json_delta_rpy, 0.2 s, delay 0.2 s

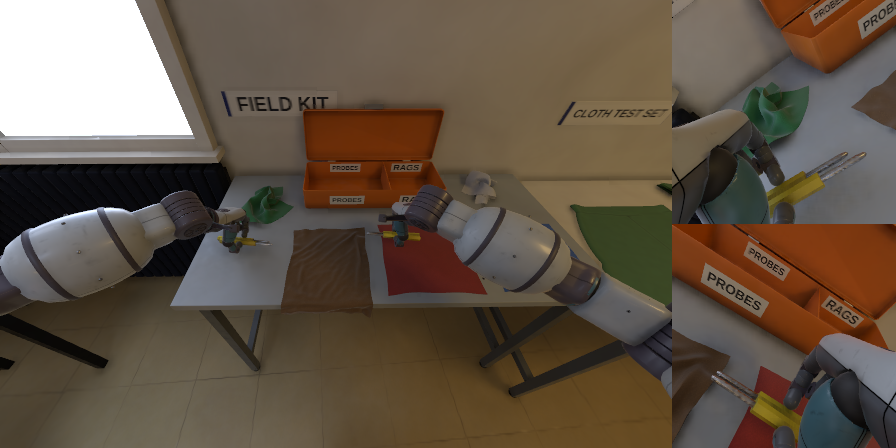R 721 -195 866, 1 0 -100, 100 -7 1, 11, tips 25 35 133, 26 78 136, 9 56 79. L 703 302 859, 0 0 -100, -100 7 0, 11, tips 25 -35 133, 26 -78 136, 9 -56 79. Base. Head 0 45. Camera 197 0 1446, 71 0 -71, 0 -100 0

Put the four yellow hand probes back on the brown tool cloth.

{"right": {"position": {"x": -12.1, "y": 20.3, "z": -0.9}, "grip": 0.00}, "left": {"position": {"x": -5.6, "y": -2.1, "z": 1.2}, "grip": 0.00}}
